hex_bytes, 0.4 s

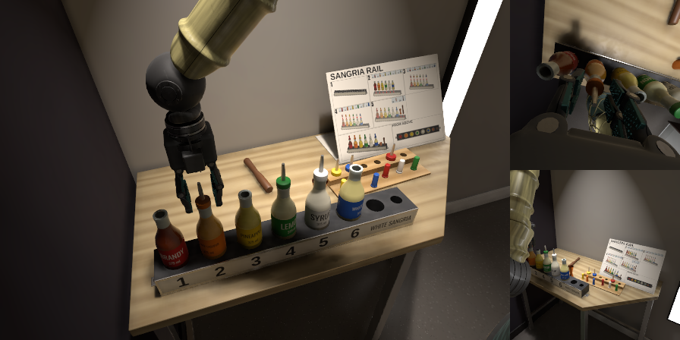R -131 394 435, -1 100 1, 96 1 27, 46. Camera 623, -4 61 79, 100 6 0

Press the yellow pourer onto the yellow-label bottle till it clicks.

8278374F9800800800972
